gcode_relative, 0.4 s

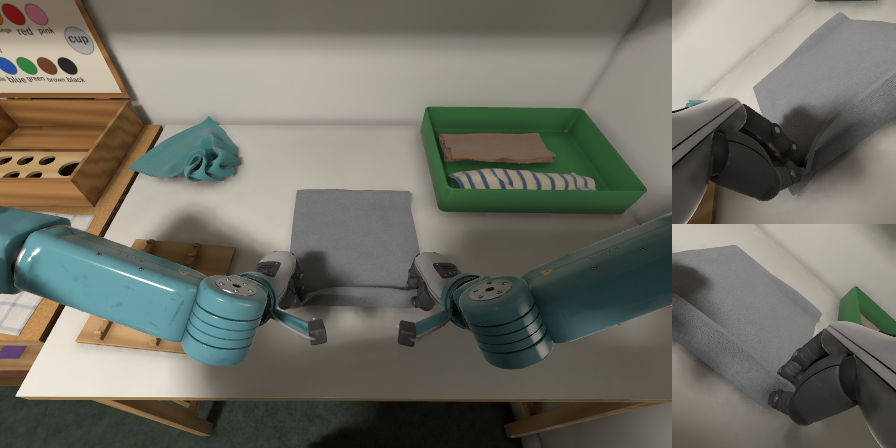R 404 -131 25, 5 10 -99, 100 -1 5, 0, tips 14 43 122, 19 56 125, 4 55 124. L 406 73 25, 5 -11 -99, -100 0 -5, 0, tips 15 -42 123, 26 -52 125, 4 -53 124. Base. Head 0 52. Camera 166 0 520, 62 0 -78, 0 -100 0

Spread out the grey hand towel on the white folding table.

T1 G91 G1 X-3.3 Y0.1 Z-0.7 A0.0 B-2.3 C0.0 S0.0
T2 G91 G1 X-3.0 Y-0.1 Z-0.5 A0.0 B-2.3 C0.0 S0.0
